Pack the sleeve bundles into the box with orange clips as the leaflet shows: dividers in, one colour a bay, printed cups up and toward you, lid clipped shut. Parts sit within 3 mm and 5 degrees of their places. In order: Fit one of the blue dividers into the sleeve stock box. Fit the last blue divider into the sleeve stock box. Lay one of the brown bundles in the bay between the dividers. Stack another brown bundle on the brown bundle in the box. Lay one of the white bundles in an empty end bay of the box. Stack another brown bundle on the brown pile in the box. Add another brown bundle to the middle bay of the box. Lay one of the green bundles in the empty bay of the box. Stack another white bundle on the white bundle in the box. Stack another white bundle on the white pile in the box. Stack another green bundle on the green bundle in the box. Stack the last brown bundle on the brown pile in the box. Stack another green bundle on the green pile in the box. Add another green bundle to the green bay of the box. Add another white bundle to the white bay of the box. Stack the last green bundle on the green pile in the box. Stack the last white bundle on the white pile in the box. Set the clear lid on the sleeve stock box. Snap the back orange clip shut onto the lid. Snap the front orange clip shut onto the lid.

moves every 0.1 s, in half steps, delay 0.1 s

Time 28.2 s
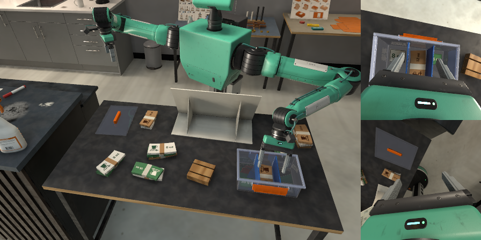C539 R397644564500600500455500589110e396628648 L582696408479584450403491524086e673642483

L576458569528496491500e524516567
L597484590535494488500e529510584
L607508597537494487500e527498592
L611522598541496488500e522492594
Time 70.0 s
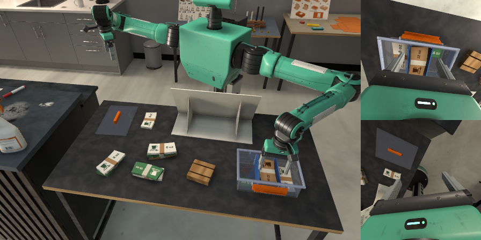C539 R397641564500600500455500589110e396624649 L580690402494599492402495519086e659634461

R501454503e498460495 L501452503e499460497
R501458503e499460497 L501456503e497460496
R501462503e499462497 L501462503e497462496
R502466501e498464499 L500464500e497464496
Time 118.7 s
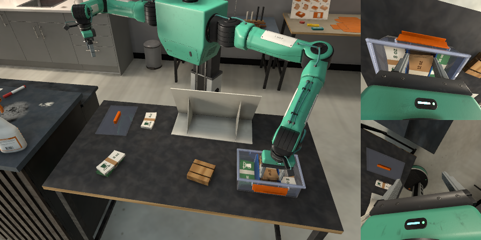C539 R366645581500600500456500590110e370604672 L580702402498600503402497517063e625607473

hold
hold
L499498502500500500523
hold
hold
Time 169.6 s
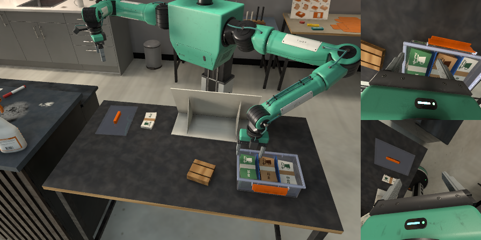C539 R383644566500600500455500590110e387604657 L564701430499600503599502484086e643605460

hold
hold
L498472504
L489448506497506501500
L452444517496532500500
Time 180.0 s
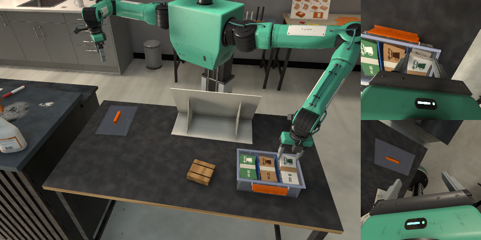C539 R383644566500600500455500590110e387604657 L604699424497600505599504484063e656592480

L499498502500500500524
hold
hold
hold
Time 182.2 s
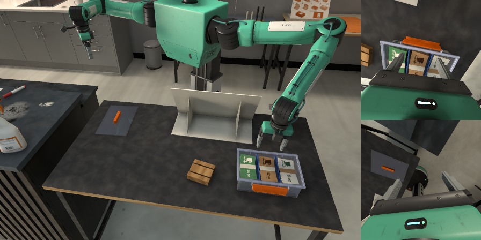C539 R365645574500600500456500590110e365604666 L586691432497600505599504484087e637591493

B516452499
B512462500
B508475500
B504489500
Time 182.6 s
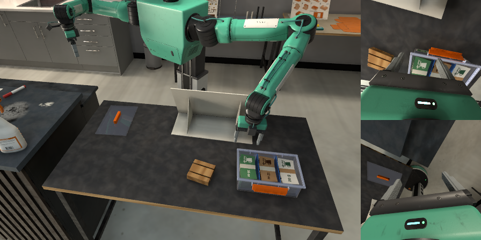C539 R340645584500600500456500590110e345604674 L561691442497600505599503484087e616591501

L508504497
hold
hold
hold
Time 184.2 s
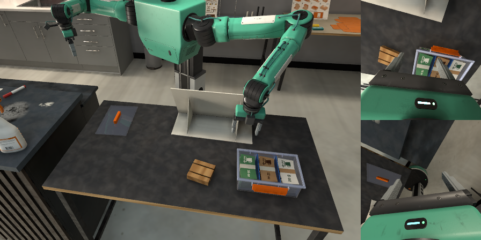C539 R339644584500600500456500590110e342604675 L559678442497600505599504484087e615589507

hold
hold
L499500502
L494500495
L486502482e493520477
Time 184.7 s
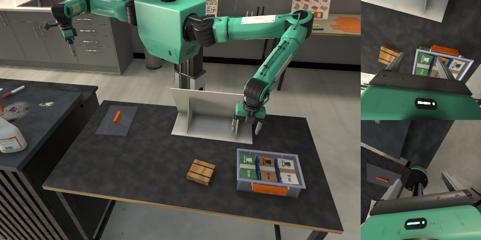C539 R339644584500600500456500590110e342604675 L559677442497600505599504484087e615588507

L475506468e488528464
L461508455e479534446
L448510447498502499500e470536433
L437508437e462542425
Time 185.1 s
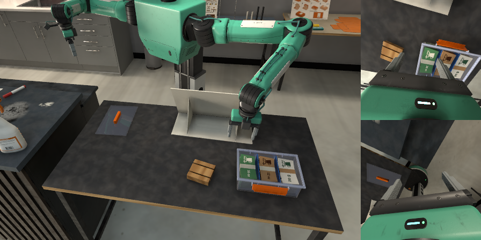C539 R339644584500600500456500590110e342604675 L553678434497600506599504484087e613594500

L426506432496500498500e451544417
L413500430e443542414
L405498433496500498500
L402492436496500498500
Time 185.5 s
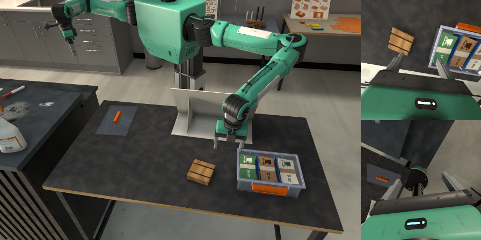C539 R339645584500600500456500590110e342604675 L538680421498600504599503484087e603603483

L401490442496500498500
L402486450495500497500
L410484457e428518442
L422482468496500498500e433506451
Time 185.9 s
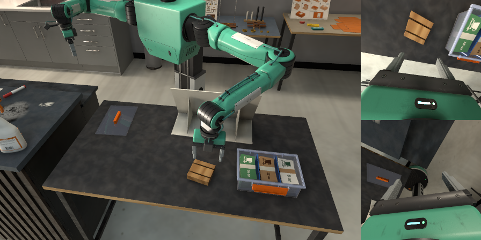C539 R339644584500600500456500590110e342604675 L514678406499600502599501484087e587610466

L436482476
L452486484496500500500
L473492492
L490496498
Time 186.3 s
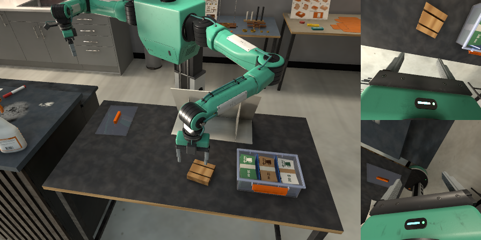C539 R339645584500600500456500590110e342604676 L501675401500600500599500484087e576611458

L499498502500500500500
L501498503
hold
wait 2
R499500502 L486502520500514500460
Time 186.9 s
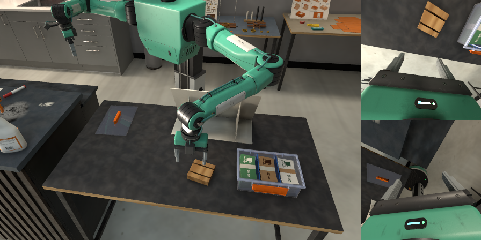C539 R339644584500600500456500590110e342604676 L501675401500600500599500484087e575611457

L468506545500530500460
L446510572500550500460
L429512590500566500500
L419514601500574500461
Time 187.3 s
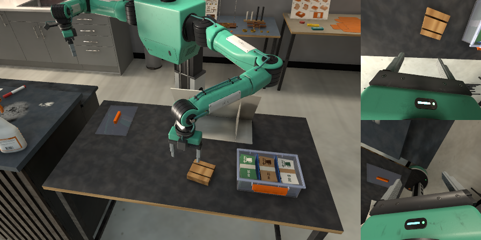C539 R339645584500600500456500590110e342604676 L496676407500600500595500469087e574612457

L417516607502576501500e455512479
L417518607502576501500e451510477
L418516605502578501500e441512475
L417516607500578500500e429516473
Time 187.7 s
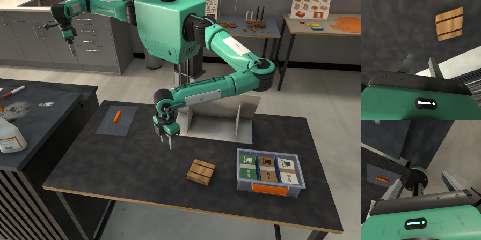C539 R338645584500600500456500590110e342604676 L475680431500600500559500419045e565615453

L417516607500576500500
L418516605502576501500
L418516605502578501500
L418518605502578501500e395522484
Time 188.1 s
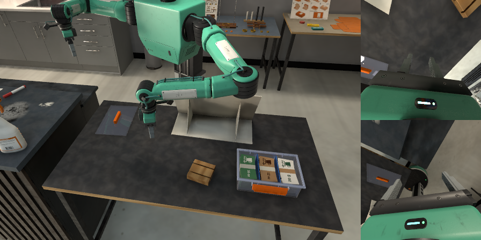C539 R338645584500600500456500590110e342604676 L456684453500600500505500400045e549619447

L418518603500576500500e386518488
L418516605500576500500e381516495
L418516605502578501500e377516504
L417516602501578503500
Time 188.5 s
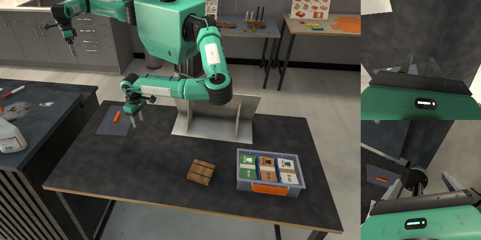C539 R338645584500600500456500590110e342604676 L438688476501600500449500414045e525623445

L418518603501576503500
L418516603500576500500
L418516603500576500500
L420516599502574501500e380508548
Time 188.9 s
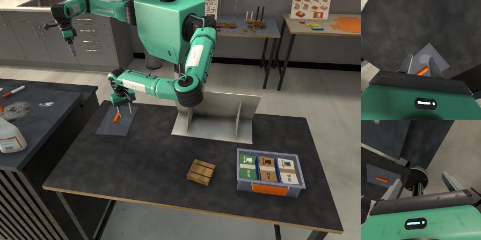C539 R338645584500600500456500590110e342604676 L419692498501600500410501456045e497627449

L429516590502568501500e392502551
L445510569501552503500
L465506546499534502500
L486502520499516502500
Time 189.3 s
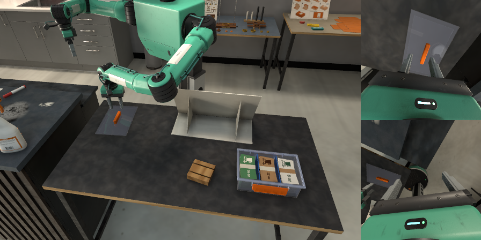C539 R338645584500600500456500590110e342604676 L404695516501600500400501500045e474628459

hold
L503498499502500501500
hold
hold
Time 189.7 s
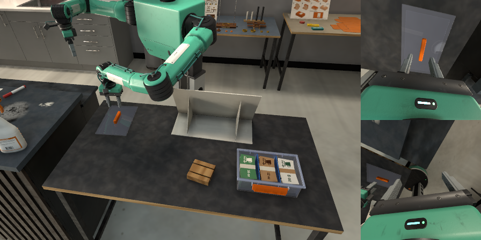C539 R338645584500600500456500590110e342604675 L401696520500600500401500511045e471628461

hold
hold
L503516504
L501538507
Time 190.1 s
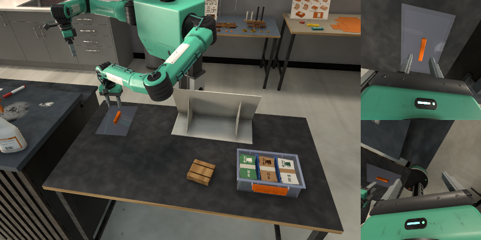C539 R338645584500600500456500590110e342604676 L400696520500600500401500511045e471628461

L498556510
L498566510
L499568506499500502500
L500562504
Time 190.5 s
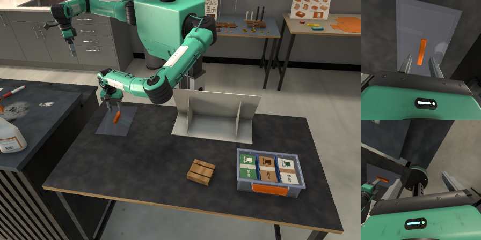C539 R338645584500600500456500590110e342604676 L400705521501600500401500511045e470635464

L501546503
L502530501
L504514502
hold
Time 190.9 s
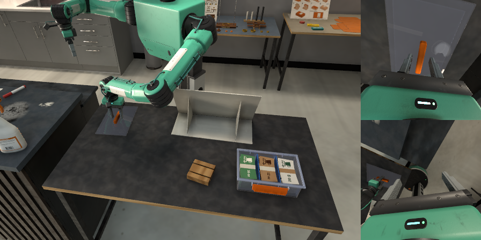C539 R338645584500600500456500590110e342604676 L399717522500600500401500511045e470641466

L503498499
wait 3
L502498501500500500460
L502498501500500500460
L503498499500500500462
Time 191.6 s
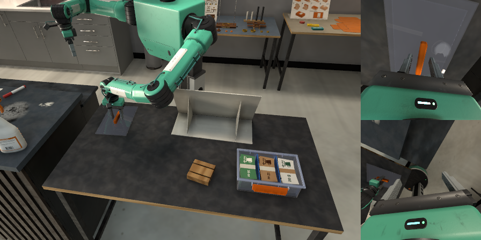C539 R338645584500600500456500590110e342604676 L399719522500600500401500511045e470641466

hold
hold
hold
L504486502
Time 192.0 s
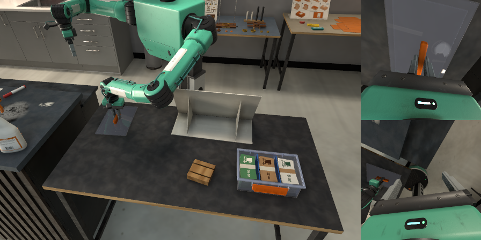C539 R338645584500600500456500590110e342604676 L399719522500600500401500511015e470641466

L504462500e494476493
L518438486500496500500
L542422467500488500500
L570426445500482500500
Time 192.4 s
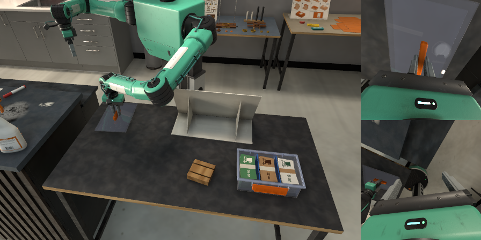C539 R338645584500600500456500590110e342604676 L401710520500600500400500509015e471637464

L592450426500478500500
L602470415500474500500
L604482414501474498500
L604486416501474498500e627474460
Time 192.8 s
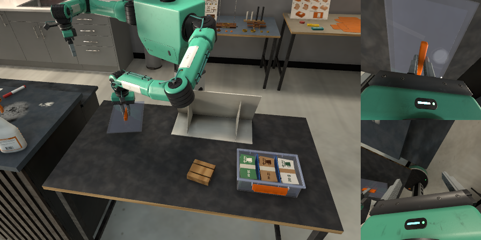C539 R338645584500600500456500590110e342604675 L421700504499600500400499491015e492630451

L605486417500472500500
L607486418500472500500
L609488419501472498500
L609488419501474498500
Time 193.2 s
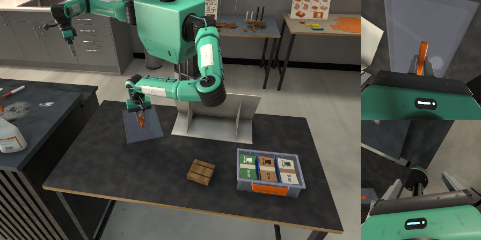C539 R338645584500600500456500590110e342604676 L440698488499600500403499474015e522625445

L608486420500474500500
L609486423500472500500e632466525
L611486424498472499500e626462533
L610486426498472499500
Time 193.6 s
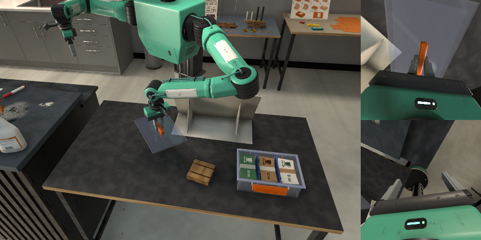C539 R338645584500600500456500590110e342604676 L467695469500600500412500452015e552619448

L611486428501474498500
L613488429501474498500
L614488432500472500500
L617486435500472500500
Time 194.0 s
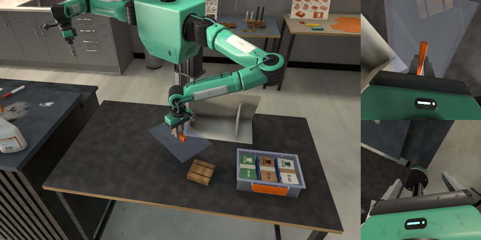C539 R338645584500600500456500590110e342604676 L491692453500600500423500436015e578612460

L618486438498472499500
L618486441498472499500
L619486443500474500500
L621488444500474500500
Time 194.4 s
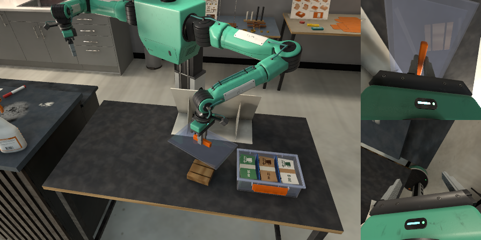C539 R339645584500600500456500590110e342604676 L517689440500600500438500421015e597607475

L622486447500472500500e548484558
L623486450498472499500e542488557
L622486451498474499500e532492548
L624488452501474498500e525494541
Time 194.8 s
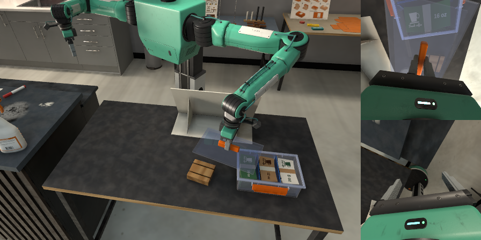C539 R339645584500600500456500590110e342604675 L544687428500600500455500411015e607603489

L624488452501472498500
L620492452498474499500
L617500453498476499500
L594512465498480499500
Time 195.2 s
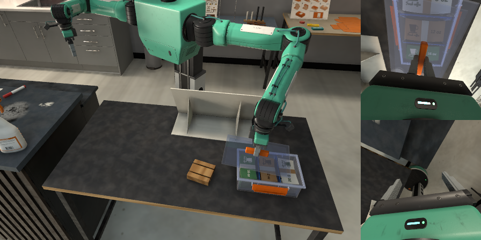C539 R339645584500600500456500590110e342604675 L571685418500600500474500404015e612601496

L559522479498486499500
L528520491
L510508498
L501500503501500498500
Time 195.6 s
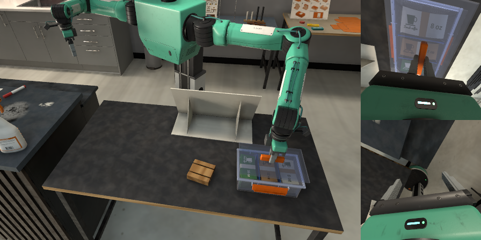C539 R339645584500600500456500590110e342604675 L582689414500600500482500402015e612601496

hold
hold
L497516507
L495534511
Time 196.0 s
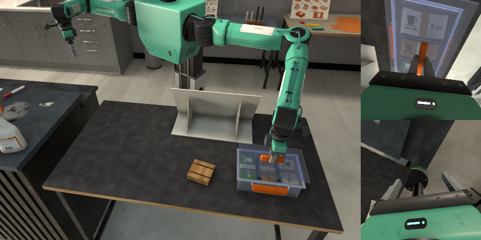C539 R339645584500600500456500590110e342604675 L582690414501600500482500402015e611601496

L496536509e495506491
L497526505e498510495
L500516504e496506494
L501510503
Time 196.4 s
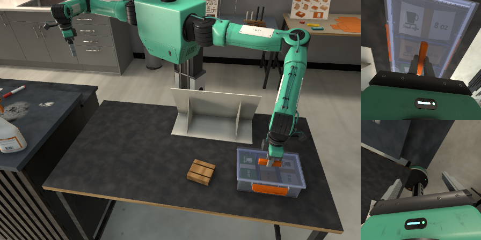C539 R339645584500600500456500590110e342604675 L582697415501600501482501402015e611602494

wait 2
L499502502
hold
L501498503500500500500
hold
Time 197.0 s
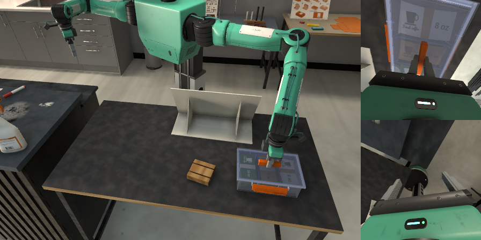C539 R339645584500600500456500590110e342604675 L582698415500600500482500402015e610602494

hold
hold
L501498503500500500540
L499498502500500500540
L499498502500500500540
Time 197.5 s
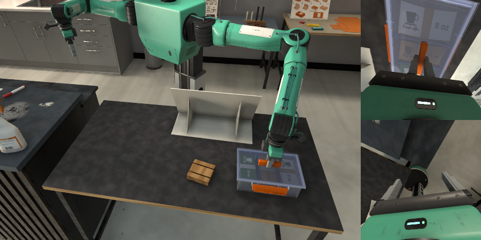C539 R339645584500600500456500590110e342604675 L582698415500600500482500402016e610602494

L502498501500500500540
L501498503500500500540
L501498503500500500533
hold
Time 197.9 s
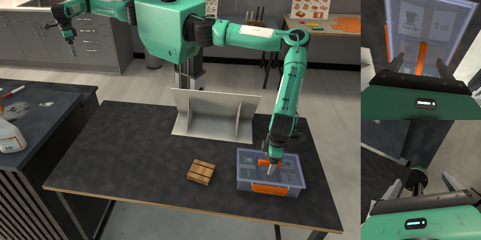C539 R339645584500600500456500590110e342604675 L582698415501600500482500402087e610602494

hold
L499496502
L499480502
L497458501501500498500
